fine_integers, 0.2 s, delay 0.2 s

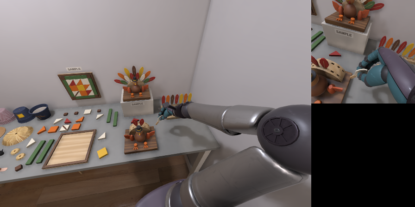R 471 -71 158, 16 44 -88, 97 -24 6, 0, tips 15 39 124, 24 53 125, 6 53 125, -10 42 56, -22 42 51. Base. Head -20 40. Camera 21 124 681, 72 -26 -64, -34 -94 0
47104,-7086,15769,-22144,-17542,-6030,0,1505,3875,12380,2415,5253,12541,573,5305,12489,-986,4209,5603,-2172,4167,5108,0,0,0,-3416,6971

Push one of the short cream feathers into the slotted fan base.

48517,-1097,15441,-21533,-16934,-6986,0,1700,5378,11844,2176,4498,12245,527,4622,12142,-1016,4194,5630,-2095,4089,5174,-3,-3,0,-3388,6985
